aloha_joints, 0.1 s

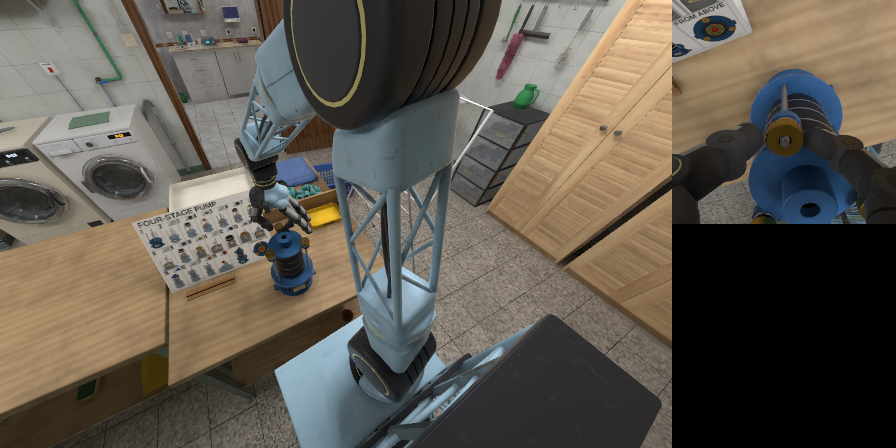R joints -13 9 -5 121 1 50 123, 553 67 1067, 0 0 -100, -44 -90 0, 32, tips 0 -29 175, 30 100 175, 0 27 178, -30 103 172. Torso joints 480. Base. Camera 8 163 1631, 58 -35 -73, -51 -86 0
[-0.219, 0.150, -0.091, 2.119, 0.016, 0.876, 2.144, 0.21, 0.000, -0.029, 0.175, 0.030, 0.100, 0.175, 0.000, 0.027, 0.178, -0.030, 0.103, 0.172, 0.480, 0.000, 0.000, 0.000]

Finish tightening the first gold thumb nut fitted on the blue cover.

[-0.182, 0.150, -0.053, 2.118, 0.010, 0.879, 1.769, 0.22, 0.000, -0.029, 0.176, 0.030, 0.113, 0.167, 0.000, 0.027, 0.178, -0.030, 0.116, 0.164, 0.480, 0.000, 0.000, 0.000]
